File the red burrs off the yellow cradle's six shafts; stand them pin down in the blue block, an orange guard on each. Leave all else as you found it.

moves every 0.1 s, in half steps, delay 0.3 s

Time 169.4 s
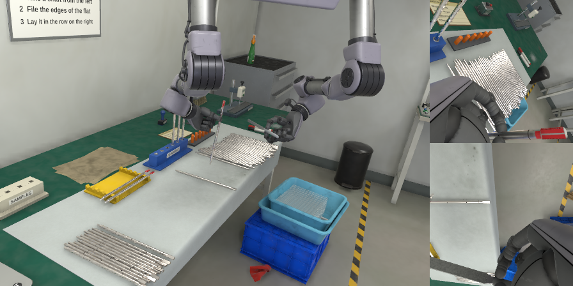C522 R555602534412499452510597480000t515534609i521552610m505545562r488543555l472540551e605540488 L520605561598516506513448415000t513462608i521447608m505455563r488457555l472460551e498544470

L560528505520506481500
L545528500515504486500
L529526499510502492500
L516522499
L506518499500500498500
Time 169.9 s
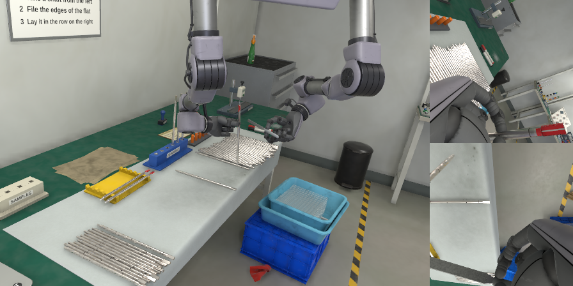C522 R555602534412499452510597480000t515534609i521552610m505545562r488543555l472540551e605540488 L538608564600494500498466406000t514462608i521447608m505455563r488457555l472460551e500547484

L502512500
hold
Lt507485492
hold
hold
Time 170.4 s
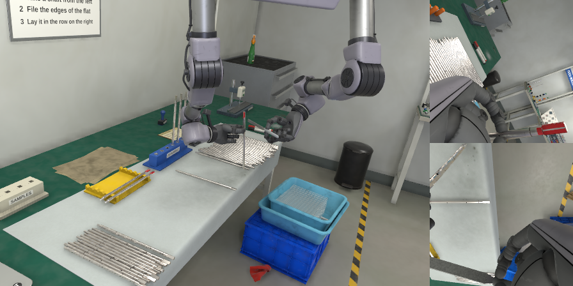C522 R555602534412499452510597480000t515534609i521552610m505545562r488543555l472540551e605540488 L542613564599489499496471404000t514463608i521447608m505455563r488457555l472460551e498548492

R489496514498498498500t503517491i499486489 L496504509495506503500
R478494533497498495500t503518490i499485488 L493510519491510504500
R459492558496498497500 L491516527491510504500
R453494569496498497500 L493520519491510503500
R454496565498498498500 L496518509494506501500
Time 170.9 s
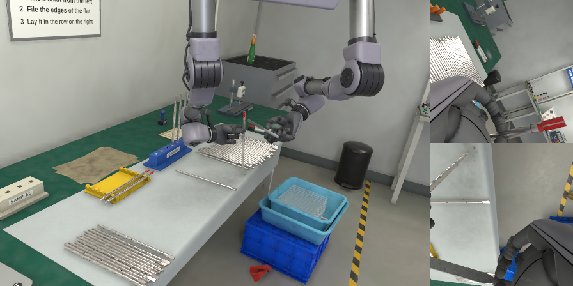C522 R555602534412500452511597480000t515534609i521552610m505545562r488543555l472540551e604540489 L542613564599490498495469405000t515463608i521447609m505455563r488457555l472460551e498548493

R462498554 L497514506
R475500536 L500510498
R486500522 L501508496
hold
R498500502
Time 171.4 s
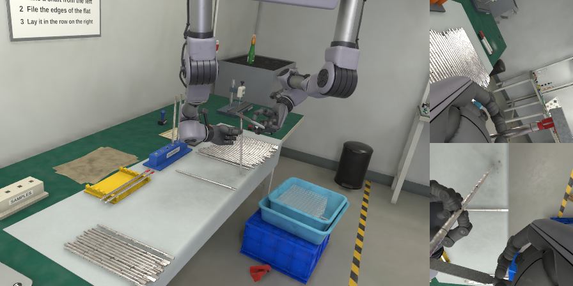C522 R544600550413501450513597478000t515534609i521552610m505545562r488543555l472540551e592546502 L540617569599491492489464407000t516463608i521447609m505455563r488457555l472460551e495548503

hold
hold
R497494518490496498500
R496490536480494496500 L501508494
R496490542484494497500
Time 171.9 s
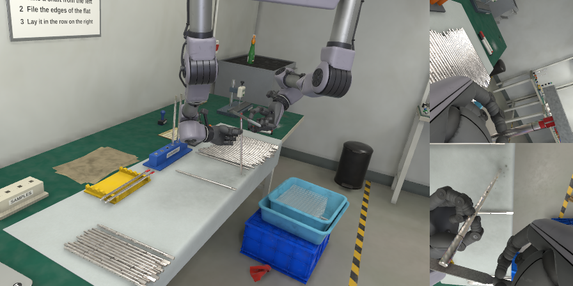C522 R542600553413501450513597478000t515534609i521552610m505545562r488543555l472540551e590546505 L540617569599492492489464407000t517463608i521447609m505455563r488457555l472460551e494548503

R506496525
R521498494
R538494468 Lt502484491
R547492454
R540494458 L499506494
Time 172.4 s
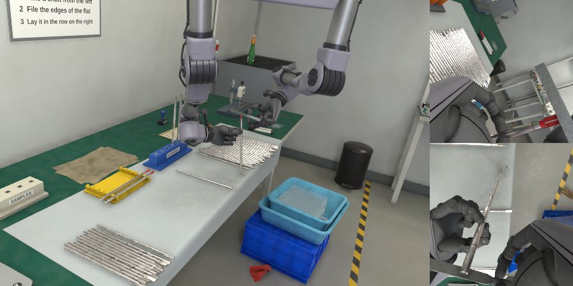C522 R542599560415497447516594469000t515534609i521552610m505545562r488543555l472540551e590548515 L540617569599492492489464407000t517464608i521447609m505455563r488457555l472460551e494548503

R510498490
R477504524
R455506547500500500500
R458506541
R493502507
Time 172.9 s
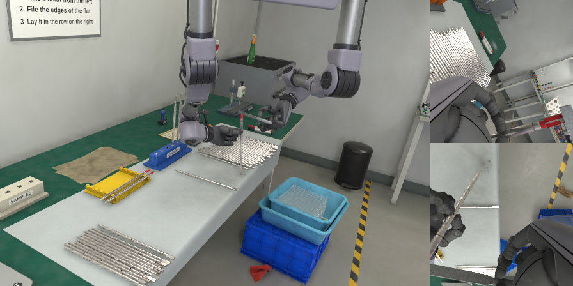C522 R549598553415497448516594469000t514534609i521552610m505545562r488543555l472540551e598547507 L541617569599492492489464407000t517463608i521447609m505455563r488457555l472460551e494548503

R527496472
R547494454
R542494457
R510504490498502502500
R477514524495502505500
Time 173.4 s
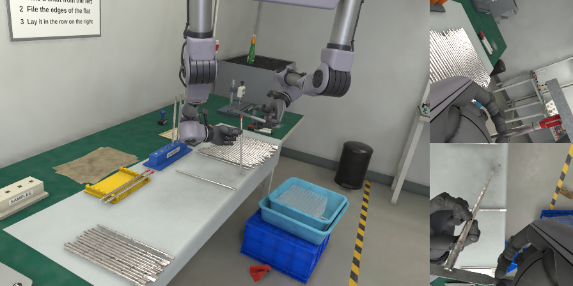C522 R546598555415498447516594469000t514534609i521552610m505545562r488543555l472540551e593548512 L541617569599492492489464407000t516463608i521447609m505455563r488457555l472460551e494548503

R457518547495500505500
R462518540495500505500
R493510507
R527500472
R547494452
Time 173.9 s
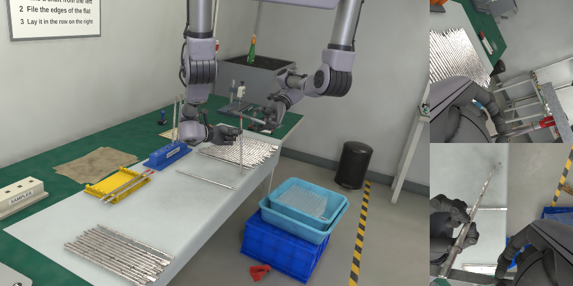C522 R544600558415494448513593467000t514534609i521552610m505545562r488543555l472540551e594548513 L540617569599492492489464407000t516463608i521447609m505455563r488457555l472460551e494548503

R540494458
R510498492
R477504526
R455506547
R458506541
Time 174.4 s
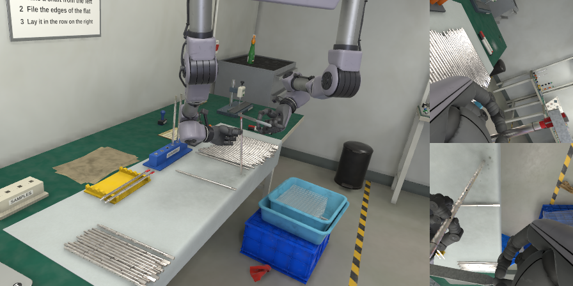C522 R550600551415493448513593466000t514534609i521552610m505545562r488543555l472540551e599547509 L541617569599492492489464407000t516463608i521447609m505455563r488457555l472460551e494548503

R490502508
R527496472
R549494452t505518490
R543494455498502502500
R510502467492506511500 Lt501484491
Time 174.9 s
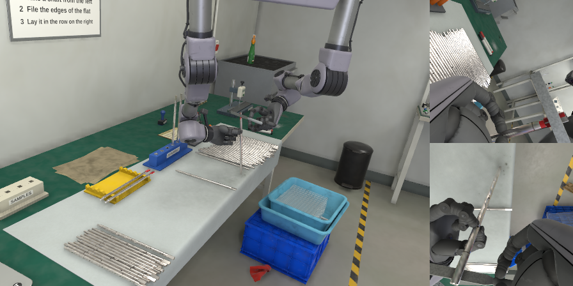C522 R544601558415492448512593466000t514534609i521552610m505545562r488543555l472540551e593548516 L540617569599492492489464407000t516463608i521447609m505455563r488457555l472460551e494548503

R484512477487512518500
R486514487487516518500
R503512496489516514500
R497508516
R475506538498504502500
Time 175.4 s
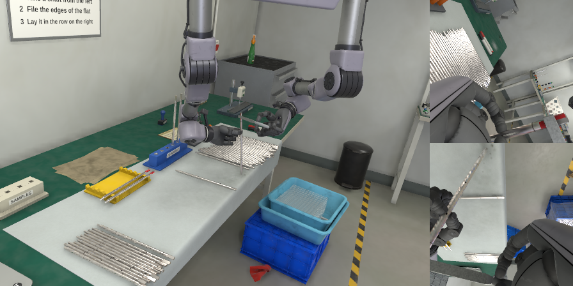C522 R547601549413482454503591460000t515534609i521552610m505545562r488543555l472540551e601547509 L540617569599492492489464407000t515463608i521447609m505455563r488457555l472460551e494548503

R459506549
R466506543
R494502509
R523496472
R540494448
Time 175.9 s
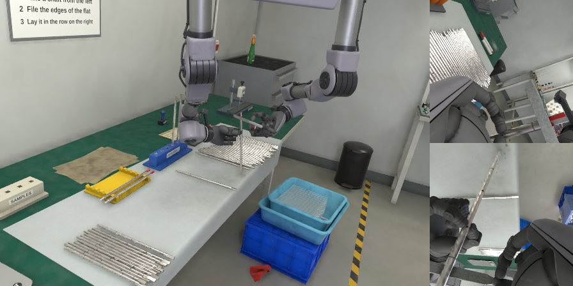C522 R542603557412476460496590456000t515534609i521552610m505545562r488543555l472540551e599548515 L540617569599492492489464407000t515463608i521447609m505455563r488457555l472460551e494548503

R537494454
R508498489
R481504527
R461506550
R466506545
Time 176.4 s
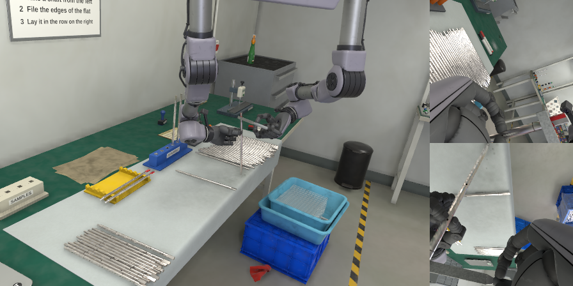C522 R548602550411477460496590456000t515534609i521552610m505545562r488543555l472540551e603547510 L540617569599492492489464407000t515463608i521447609m505455563r488457555l472460551e494548503

R492502509
R523498472
R540494448
R537494452
R504496476
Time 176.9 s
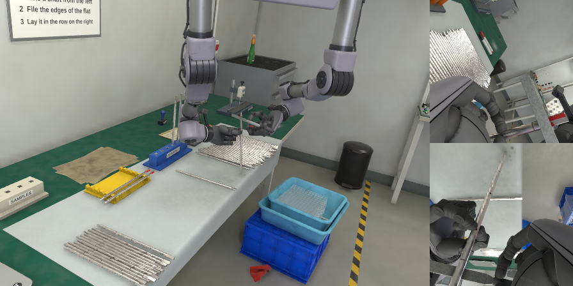C522 R542603557412476460496590456000t515534609i521552610m505545562r488543555l472540551e598548517 L540617569599492492489464407000t515463607i521447609m505455563r488457555l472460551e494548503

R475496502502500500500
R464486518508500491500
R473472524514498480500 Lt504485493
R479466525519498475500
R479466525518500477500
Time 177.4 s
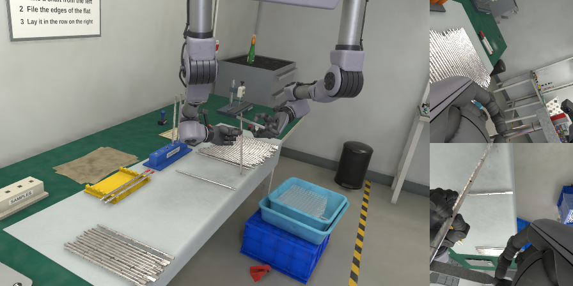C522 R544602551411478460497590457000t515534609i521552610m505545562r488543555l472540551e601547509 L540617569599492492489464407000t514463607i521447609m505455563r488457555l472460551e494548503

R485478514511500486500
hold
hold
R502500500
R502500498 L501506492500502502500
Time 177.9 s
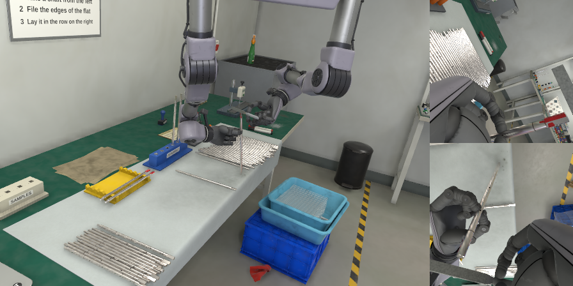C522 R539595556410499457513594469000t515534609i521552610m505545562r488543555l472540551e590546505 L540617569599492492489464407000t515463608i521447609m505455563r488457555l472460551e494548503

R509502485503498505500 L505506485507512505500
R516504468504496509500 L511506474515524509500
R519506461504494511500 L514506468521532510500
R519506465504494511500 L514506468519530509500
R512504478 L506506481511520508500
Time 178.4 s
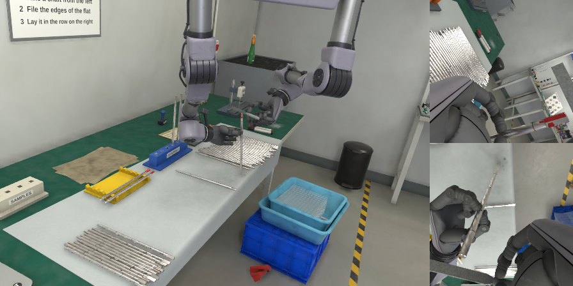C522 R540596554410497456511595470000t515534609i521552610m505545562r488543555l472540551e591546505 L541617568599494486485467407000t515463608i521447609m505455563r488457555l472460551e494548504

hold
Rt506518490
L501506496500500500500
hold
hold
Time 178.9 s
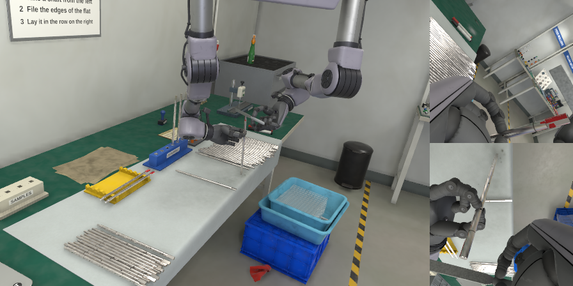C522 R543596548412493454507596473000t515534609i521552610m505545562r488543555l472540551e596545500 L543618563595503469471475408000t515463608i521447609m505455563r488457555l472460551e495548507

R503526505503496505500
R508548512505492507500
R509536520503494505500 L500508498
R509512518
R519502493
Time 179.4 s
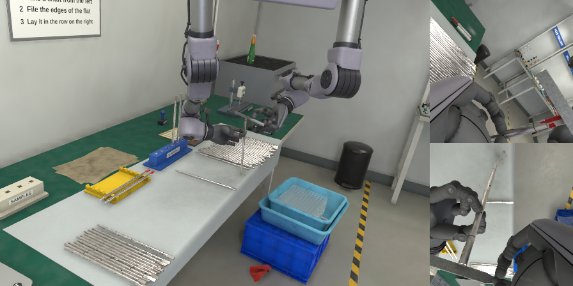C522 R544600548413492452505596474000t515534609i521552610m505545562r488543555l472540551e596546501 L543618562595503469471476408000t516463608i521447609m505455563r488457555l472460551e495548507

R534500468
R545502451
R542500457
R512500490
R477500528
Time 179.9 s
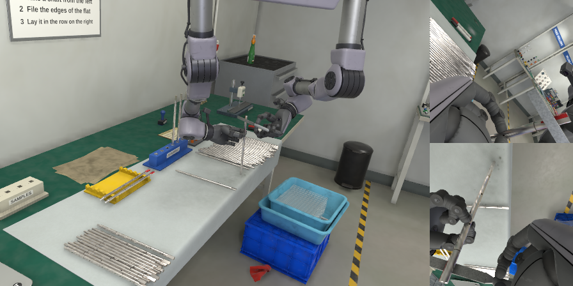C522 R549603547414491450505597475000t516534609i521552610m505545562r488543555l472540551e600546504 L543618563595503469471476407000t516463608i521447609m505455563r488457555l472460551e495548507

R455498549 Lt502485493i499514490
R460498544
R492500509
R525500474
R547502452
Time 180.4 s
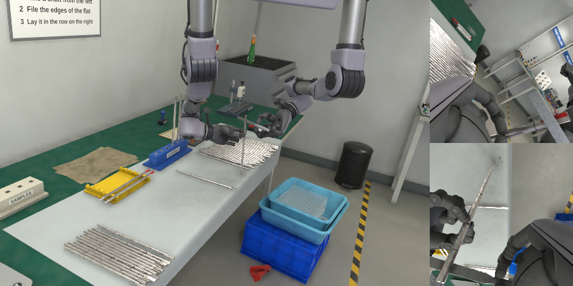C522 R547603549414491450504597475000t515534609i521552610m505545562r488543555l472540551e600546504 L543618563595503469471476407000t516463608i521447609m505455563r488457555l472460551e495548507

R543502455
R511502475
R478498498502500500500
R463488514502500498500
R470476519503500496500
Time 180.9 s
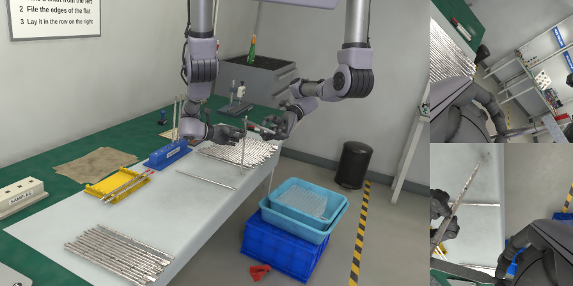C522 R553603542414491450505597475000t515534609i521552610m505545562r488543555l472540551e604545500 L543618563595503469471476408000t515463608i521447609m505455563r488457555l472460551e495548507

R476472522505500495500
R478472522505500495500
R485482514
hold
hold
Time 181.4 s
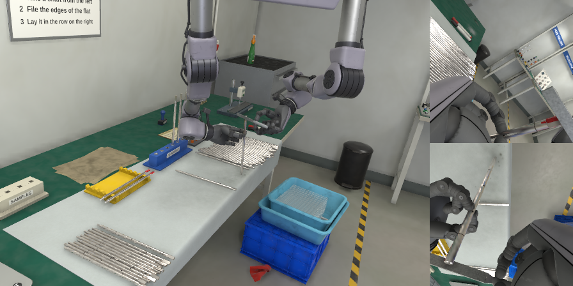C522 R546599546414495450507597478000t516534609i521552610m505545562r488543555l472540551e597545499 L543618563595503469471476408000t515463608i521447609m505455563r488457555l472460551e495548507

hold
R499500496499508508500 L501506494500486498500
R499500492497514516500 L501506492499472496500
R501502484494518519500 L504508489499464496500
R500502488494518519500 L504508491499464496500
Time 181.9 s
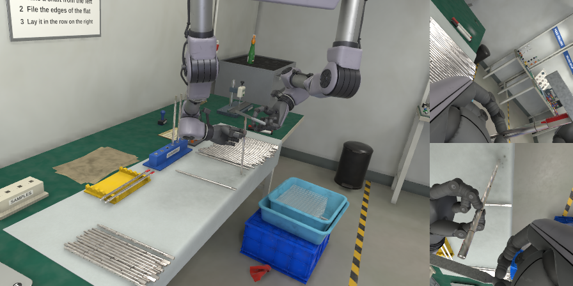C522 R544597548413496450508597479000t516534609i521552610m505545562r488543555l472540551e595545499 L543618563595503470471476407000t515463608i521447609m505455563r488457555l472460551e495548507

R500500490494518519500 L503506492499464496500
R500500490494518519500 L503506492499464496500
R500502488495518517500 L505508493499464496500
R500502490497518518500 L505508493499466496500
L503508492498478498500
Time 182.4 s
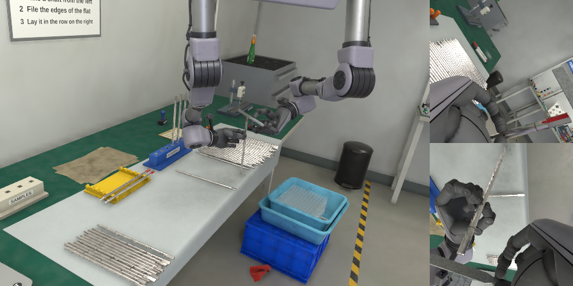C522 R544596545409479465487596475000t516534609i521552610m505545562r488543555l472540551e603543496 L544618563600499500499476403000t515463608i521447609m505455563r488457555l472460551e497548495

R501500496499504504500
hold
hold
R502518500
R506536503502500500500
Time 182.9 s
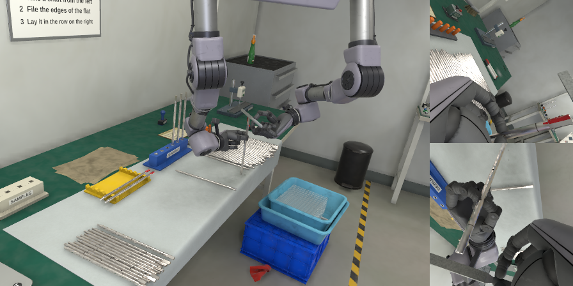C522 R544596544409469474476594474000t516534609i521552610m505545562r488543555l472540551e608542494 L545618563598496518517476404000t515463608i521447609m505455563r488457555l472460551e500547488

R505544505504500499500
R508542503504502499500
R504528509 Lt501486493
R508512512
R511502496
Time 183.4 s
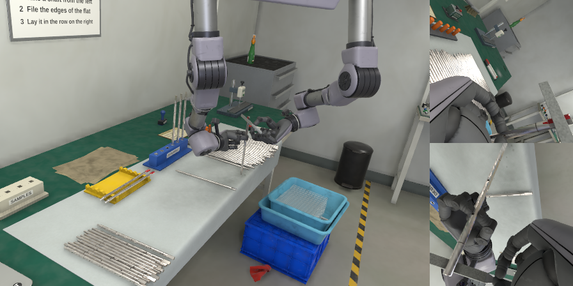C522 R545603545409469474476594476000t516534609i521552610m505545562r488543555l472540551e607543497 L545618563598496519517476404000t515463608i521447609m505455563r488457555l472460551e500547488

R520504469
R525506454 L499508496
R521504461
R505500493
R487498524
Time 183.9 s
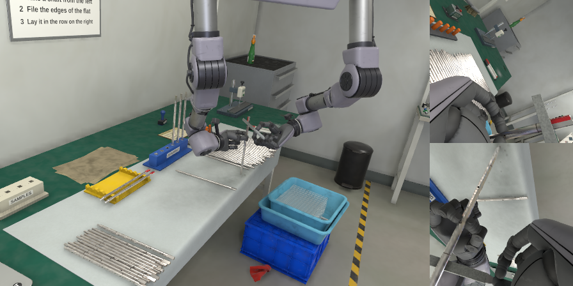C522 R548606542408470474476594477000t516534609i521552610m505545562r488543555l472540551e609543498 L545618563598496518517476405000t514463608i521447609m505455563r488457555l472460551e500547488

R478496545502500500500
R481496539
R496498509
R513502476
R524506456
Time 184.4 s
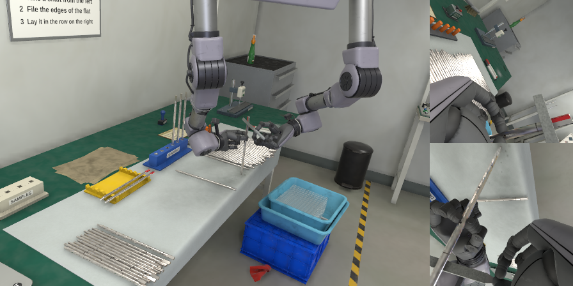C522 R546606545408470473476594477000t516534609i521552610m505545562r488543555l472540551e609543498 L545618563598496519517476404000t514463608i521447609m505455563r488457555l472460551e500547488

R522504459
R505500493
R487498524
R478496545
R481496539
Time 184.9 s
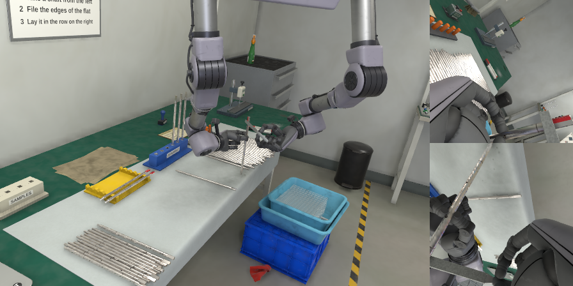C522 R550607538408470474476594477000t516534609i521552610m505545562r488543555l472540551e610542495 L545618563598496518517476404000t514463608i521447609m505455563r488457555l472460551e500547488

R497498508
R513502476
R524506456
R522506457500502498500
R505500474506506489500t504519489i499485490
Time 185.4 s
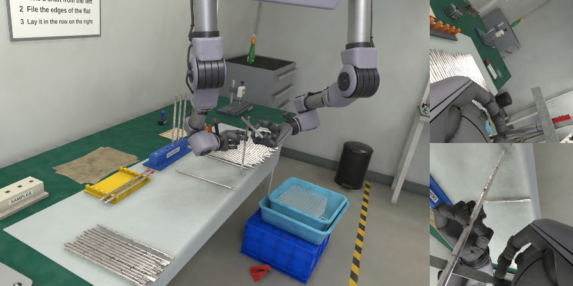C522 R546606545408470473476594477000t516534609i521552610m505545562r488543555l472540551e608544499 L545618563598496518517476404000t514463608i521447609m505455563r488457555l472460551e500547488

R489494492510510479500
R490486500510514479500 Lt504486494i499514489
R499486504507516485500
R496488522
R484492546
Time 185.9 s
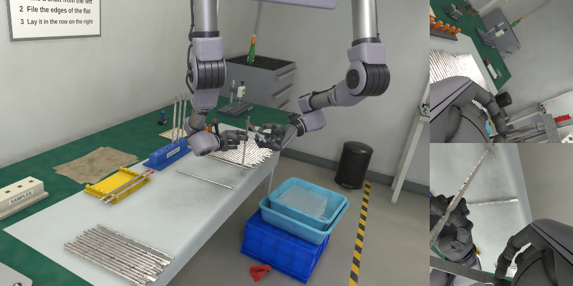C522 R548606538405480477484597483000t515534609i521552610m505545562r488543555l472540551e609540490 L545618563598496518517476404000t514463607i521447609m505455563r488457555l472460551e500547488

R474492562
R478494553500502500500
R496498511
R514504466
R527508438
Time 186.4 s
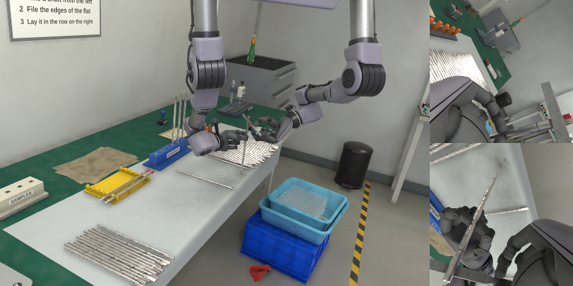C522 R544604548403485482488598486000t515534609i521552610m505545562r488543555l472540551e606540489 L545618563598496519517476404000t515463608i521447609m505455563r488457555l472460551e500547488

R524508443
R504500489
R486496534
R476492563
R480492555
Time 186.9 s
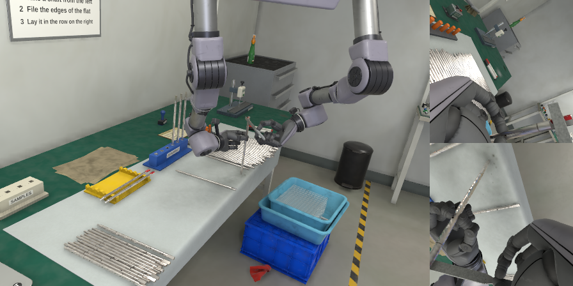C522 R548605539403485482488598486000t515534609i521552610m505545562r488543555l472540551e608538485 L545618563598496518517476404000t515463608i521447609m505455563r488457555l472460551e500547488

R496494511501500496500
R515494464503500494500
R526494438503502494500
R524494443503502494500
R504494489
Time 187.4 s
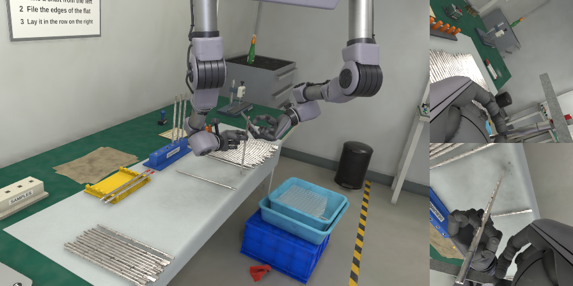C522 R544603548403487482489598486000t515534609i521552610m505545562r488543555l472540551e605541490 L545618563598496518517476404000t515463608i521447609m505455563r488457555l472460551e500547488

R486494532500500498500
R477492561
R480494553
R496500511
R512504466
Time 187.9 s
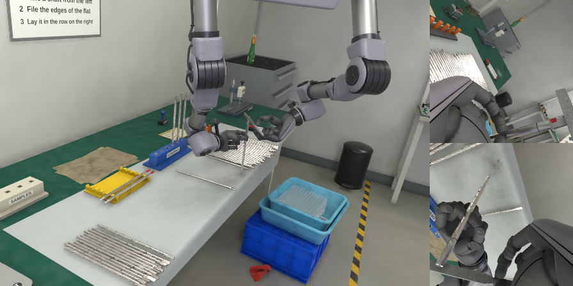C522 R546602544402491482493599488000t515534609i521552610m505545562r488543555l472540551e606537483 L545618563598496518517476404000t515463608i521447609m505455563r488457555l472460551e500547488

R525506440
R522506443
R505504474
R482498511
R471482539
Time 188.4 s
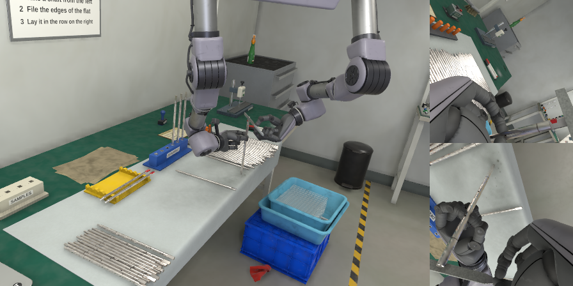C522 R547602541402491482493599488000t515534609i521552610m505545562r488543555l472540551e606537483 L545618563598496518517476404000t515463608i521447609m505455563r488457555l472460551e500547488

R473470548
R484476534
R494490513
hold
hold
